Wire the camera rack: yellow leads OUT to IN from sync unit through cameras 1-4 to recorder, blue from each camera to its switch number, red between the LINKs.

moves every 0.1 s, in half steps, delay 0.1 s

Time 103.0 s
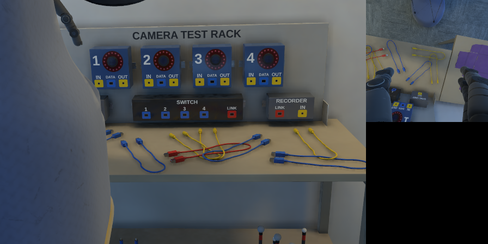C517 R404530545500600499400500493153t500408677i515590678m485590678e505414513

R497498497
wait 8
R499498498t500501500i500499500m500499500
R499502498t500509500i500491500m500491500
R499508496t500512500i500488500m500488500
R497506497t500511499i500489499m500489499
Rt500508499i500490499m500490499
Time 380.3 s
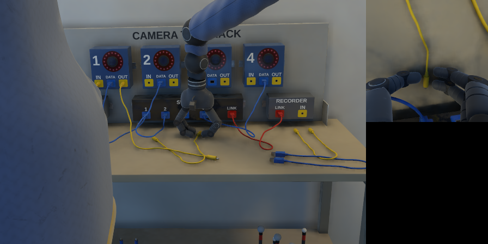C517 R510621599500599512405497530023t500476658i515522660m485522660e563487506

hold
hold
hold
R499494498t500505500i500495500m500495500
R499492498
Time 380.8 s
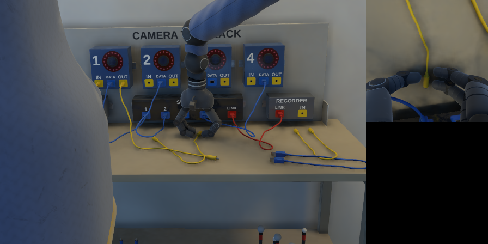C517 R510621599501599512405497530024t500476659i515522660m485522660e563487505

Rt500505500i500495500m500495500
Rt500503500i500495500m500495500
Rt500503500i500495500m500495500
Rt500503500i500495500m500495500
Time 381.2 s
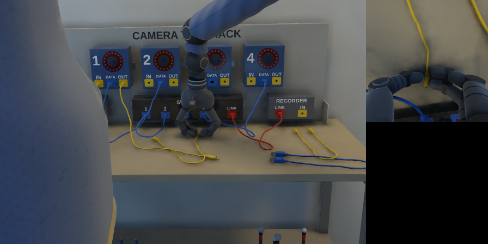C517 R510620599501599512405497530012t500482659i515517660m485516660e563487505

Rt500504500i500495500m500495500
Rt500504500i500495500m500495500
Rt500499500i500495500m500500499
Ri500495500m500500499
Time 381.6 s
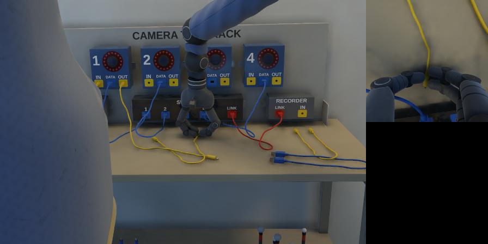C517 R510620599501599512405497530005t500485659i515510660m485512661e563487505

Rt500504497i500497498m500496497
Rt500512493i500493495m500490495
Rt500515491i500491493m500488494
Rt500515492
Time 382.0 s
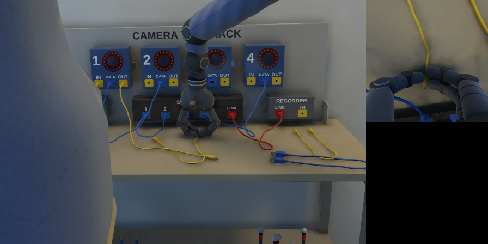C517 R510620599501599512405497530004t500484659i515508660m485512660e563487505

R497494497t500515491
R497476493i500489493m500486493
R499450486t500515491
R497420471500486500500t500516490
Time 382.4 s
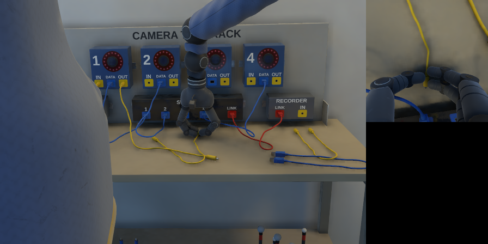C517 R510619599501599512405497530003t500485659i515509660m485512661e564486505

R494398453500470500500t500517489i500487492m500485492e537444468
R491402428500460500500t500519488i500486491m500483491
R486420404500452500500t500520487i500485490m500482490
R483440391498446501500i500484490
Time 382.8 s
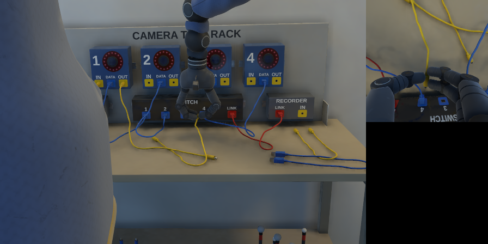C517 R509600589498599513401497512003t500485659i515509661m485512661e573475497

R479448386497440499500m500481489e551474444
R466460385497438499500e536478456
R449472387496434500500e529486465
R433486393496434500500e513494484
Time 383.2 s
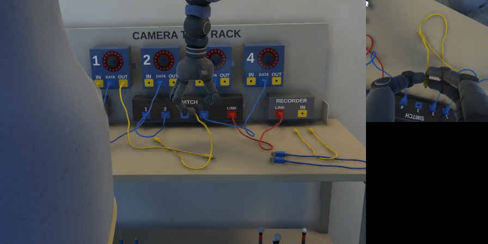C517 R505589566494599512404498470003t500485660i515509661m485512661e584469484

R419498403498432501500e500498500
R408512413498432501500e479500523
R401522423497434499500e463504542
R395534440497436499500e446510560
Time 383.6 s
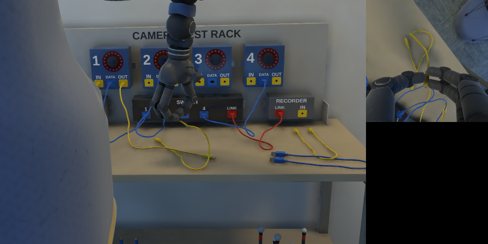C517 R489589545489599508430498429003t500485660i515509661m485512661e584467484

R389544457498438501500e436518568
R388552477498442501500e421524578
R393560490498448501500e412534577
R407568504499456503500e417540567
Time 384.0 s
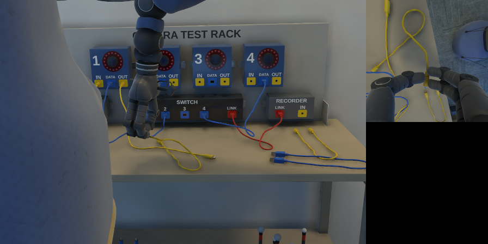C517 R466598535488599501468497405003t500485660i515509661m485512661e569470500

R430578512500464500500e431548555
R459564520501478502500e453540533
R485554517e476532516
R499532509e501526502
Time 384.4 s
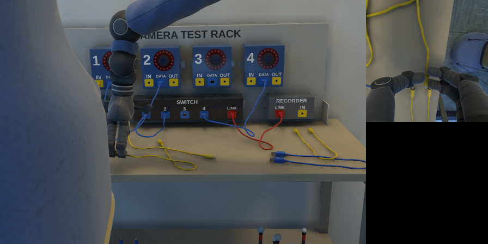C517 R451613538488599497495496400003t500485660i515509661m485512661e553477512

R502504506
hold
R497498499502500499500
R497496499
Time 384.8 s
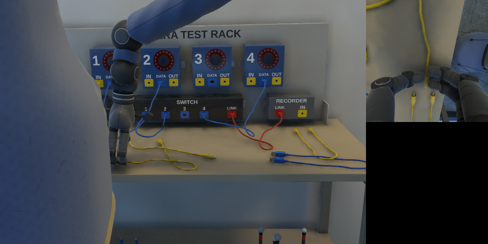C517 R451618539487599497495496400003t500485660i515509661m485512661e552480513

hold
R499500498
R499502498
R499506498
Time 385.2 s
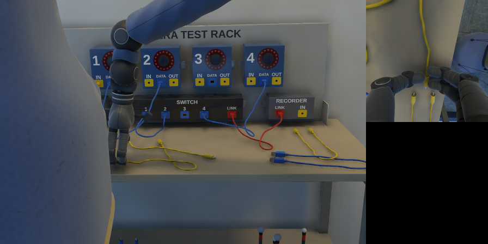C517 R450618540488599497495497400003t500485660i515509661m485512661e552480513

R497506499
R497506499
R497506499
R499506498
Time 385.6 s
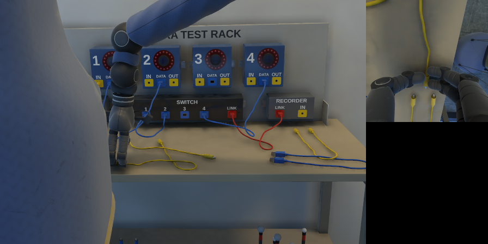C517 R450620540488599497495497400003t500485660i515509661m485512661e552482513

R499498498
hold
hold
hold
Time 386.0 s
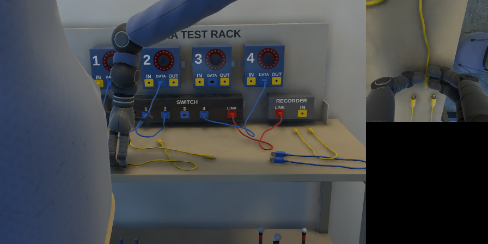C517 R450620540488599498495497400003t500485660i515509661m485512661e552482513

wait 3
Rt500512491i500492493m500489493
Rt500499498i500506497m500502497
Rt500491499i500514499m500510499
Rt500489500i500515500m500511499
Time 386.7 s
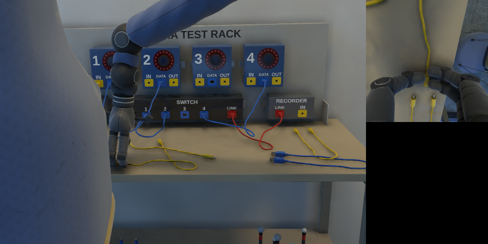C517 R450620540488599497495497400005t500485658i515511659m485514660e552482513

hold
Rt500496500i500504500m500504500
Rt500499500i500501500
hold
hold
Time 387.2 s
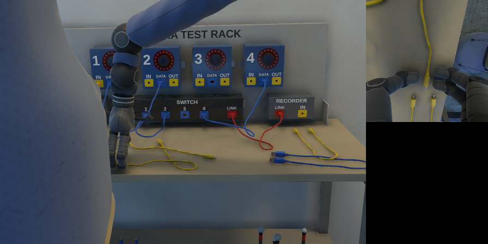C517 R450620540488599497495497400027t500475659i515524660m485523660e552482513

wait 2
R499474498500510500500t500499500i500502500m500502500
R504450499500524500500
R515434500500550500500i500501500
R528436500500574500500t500499500
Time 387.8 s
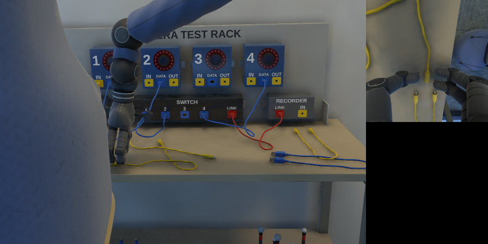C517 R451615540487599499487497401028t500474659i515525660m485525660e554480512

R544454498500584500500
R556476495500586500500
R561488496500586500500
R557490497500586500500
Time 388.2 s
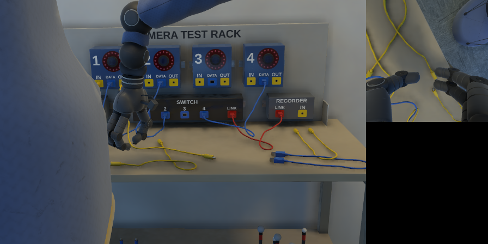C517 R460605540489599506434497425030t500473658i515525660m485525660e565479504

R554490496500588500500e530490473
R552490497500588500500e525486477
R551490499500586500500e522498481
R554494500500588500500e521504481
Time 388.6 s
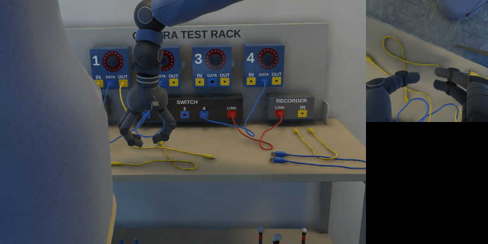C517 R473604540494599512402496480030t500473658i515525660m485525660e573478497

R553498503500588500500e519508482
R552498506500586500500e513508489
R552500506499586498500
R552502507499588498500
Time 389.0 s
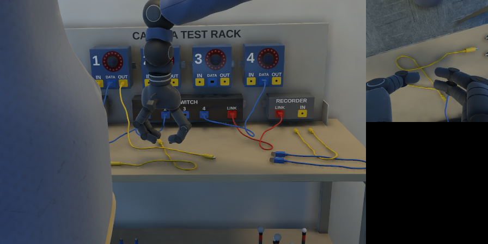C517 R485604541501599513410496543030t500473658i515525660m485525660e577479494

R554502511500588500500e511506489
R556506512500588500500
R557508514502586499500
R560510515501586497500
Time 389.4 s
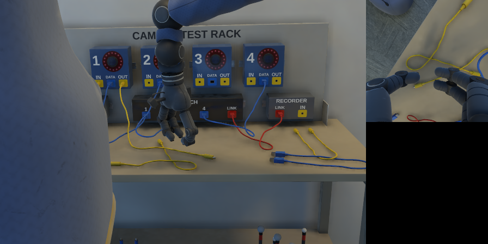C517 R497605544508599508455497589030t500473658i515525660m485525660e579480491

R566510519499584498500
R566512519500576500500
R558510516502552499500
R543506511502528499500
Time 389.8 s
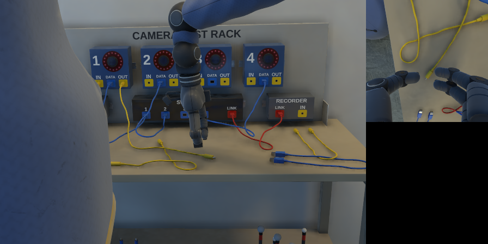C517 R511608548512599501514497599030t500473658i515525660m485525660e582484488

R522502506502512499500
R504498500
Re486458514
Re486458514
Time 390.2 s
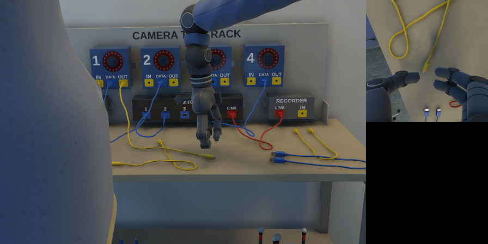C517 R517609550512599500527497596030t500473658i515525660m485525660e584485486

Re486460514
Re486460514
hold
R496500500500502500500
R494506500e491494510
R494508500500504500500
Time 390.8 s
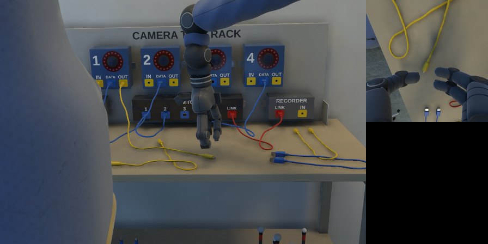C517 R517609550512599500527496596030t500473658i515525660m485525660e584485486

R494506500e490486513
R495508498499502498500
R494504500500504500500
R493506498500504500500
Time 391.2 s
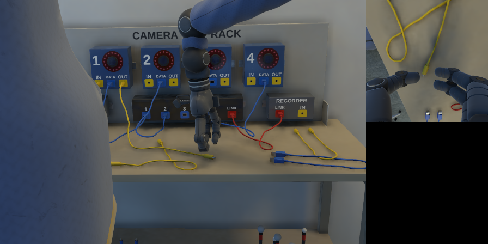C517 R516612550513599500529496596030t500473658i515525660m485525660e582482488

R495508498
R494508500500502500500
R494508500500504500500
R494506500500504500500
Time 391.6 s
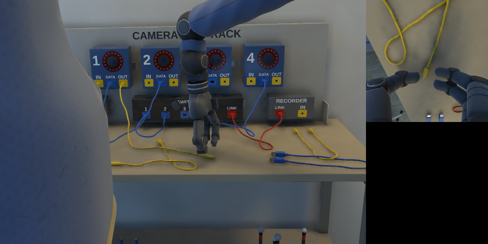C517 R515614550512599499531497595030t500473658i515525660m485525660e581484489

R493506498500504500500
R493506498
R493506498502502499500
R496506500
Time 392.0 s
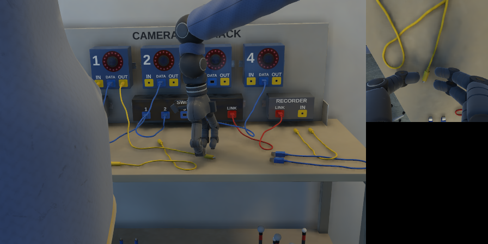C517 R514616551512599499534497594030t500473658i515525660m485525660e580485491

R497508499
R497508499
R497506499
R499506498
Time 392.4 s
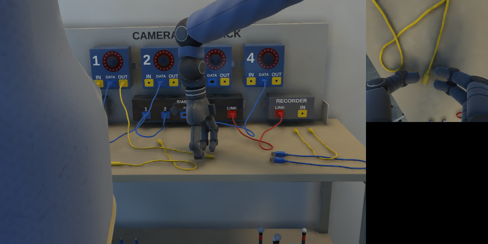C517 R513618551513599499534496594030t500473658i515525660m485525660e579486491

R499506498
R499506498
R499506498
R499506498
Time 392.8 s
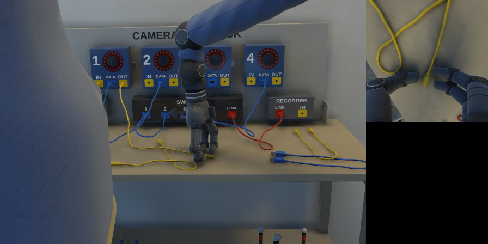C517 R513620551513599499534496594030t500473658i515525660m485525660e579487491

R499496498
hold
hold
hold
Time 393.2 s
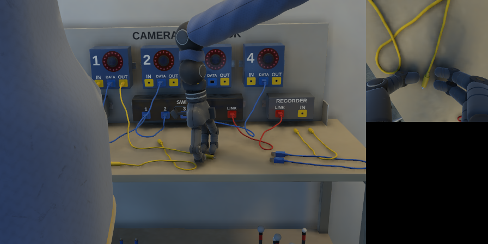C517 R514621551513599499534496594030t500473658i515525660m485525660e579488491

R497496497
Ri500500501
Rt500504500i500497500m500497500
Rt500505500i500495500m500495500
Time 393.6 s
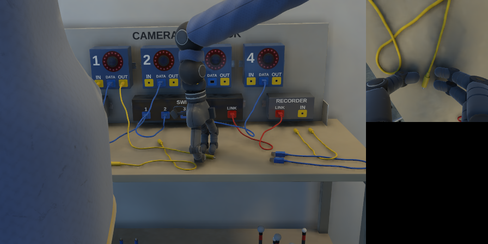C517 R513621551513599499534496594030t500473658i515525660m485525660e579488491

R499494498i500495500
Rt500503500i500495500m500495500
Rt500503500i500495500m500495500
Ri500495500m500495500
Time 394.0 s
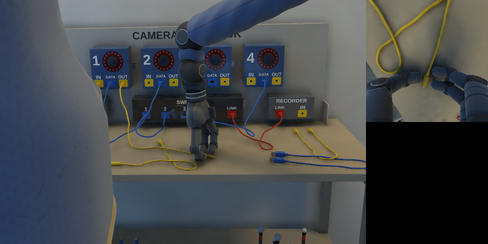C517 R514620551513599499534496594019t500478659i515519660m485520660e579487491

Rt500503500i500495500m500495500
Rt500504500i500495500m500495500
Rt500504500i500495500m500495500
Rt500504500i500495500m500495500
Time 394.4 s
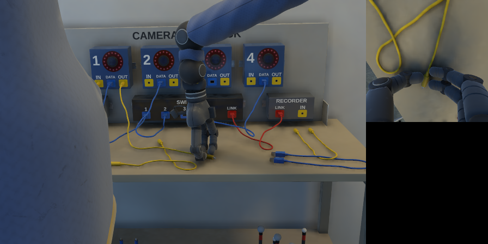C517 R514620551513599499534496594009t500482659i515513660m485514660e579487491

Rt500504500i500495500m500495500
Rt500499500i500495500m500501500
Ri500494499m500500499
Rt500504498i500497498m500497498
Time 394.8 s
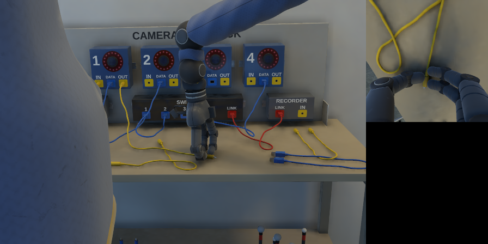C517 R513620551513599499534496594005t500483659i515509661m485512660e579487491

Rm500496499
R497496497t500505498
hold
Rt500505498i500497498m500495498
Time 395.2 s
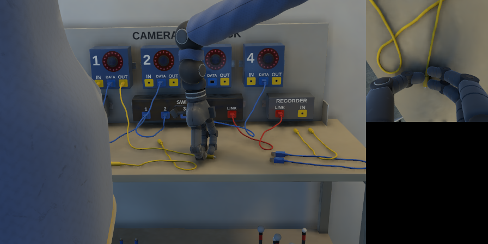C517 R513620551513599499534496594004t500484659i515509660m485512661e579487491

Rt500505497
hold
Rt500506497i500496498m500494497
hold
Rt500507496i500495497m500493496
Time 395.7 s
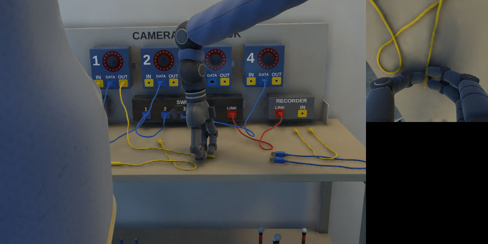C517 R513620551513599499534496594004t500484659i515509660m485512661e579487491

hold
R497494499t500508496i500494497m500492496
R494476500
R487450501500498500500t500509495m500491496
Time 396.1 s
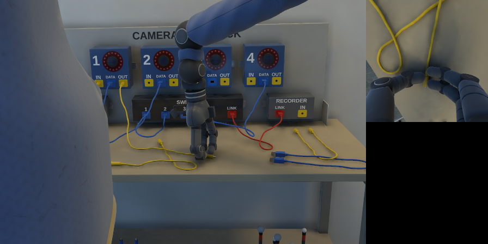C517 R513620551513599499534496594003t500484659i515509660m485512661e579487491

R475418503496482501500t500510494i500493496m500491495
R467396502494462500500e488448509
R455390507489446500500e478440521
R443392509487434501500t500512493i500492495m500489494e470442527
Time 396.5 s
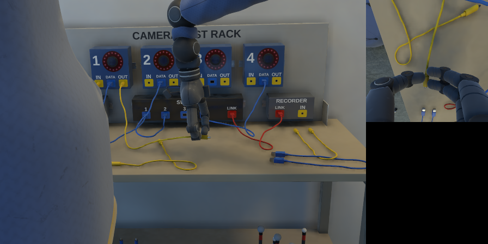C517 R508602552512599499516499599003t500485659i515508660m485512661e579480492

R435398515487426499500e453446540
R428406519486420497500e443444546
R419418534487418494500t500513492i500491494m500488493e420438559
R416436543486418492500e404436563
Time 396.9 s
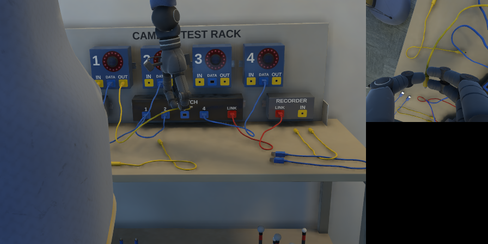C517 R494581556514599497461508592003t500485659i515508660m485512661e570467499

R417448556488422492500e394444565
R419462562490424491500t500514491i500490494m500487493e387432557
R427474571494426490500e385438551
R435476581496428489500e390450543
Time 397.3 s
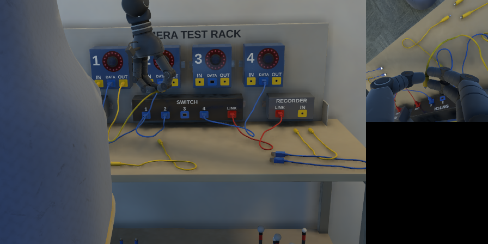C517 R477572569521598499418518555003t500485659i515508660m485512661e547453512

R448482591496434491500t500516490i500488493m500486492e384434533
R462492605499438492500e383432524
R477508606502454493500e407476526
R488534597503474497500t500517489i500487492m500484491e437534531
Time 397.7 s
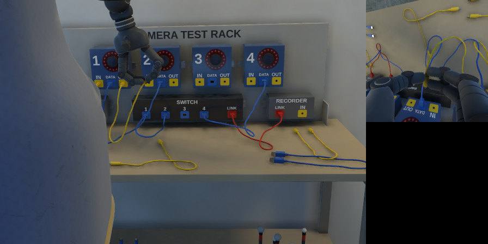C517 R467570590526596508404525511003t500485659i515508660m485512661e522438520

R498546582502490499500e460562531
R502538570t500518488
R503520552
R501506536t500519487i500486491m500483490
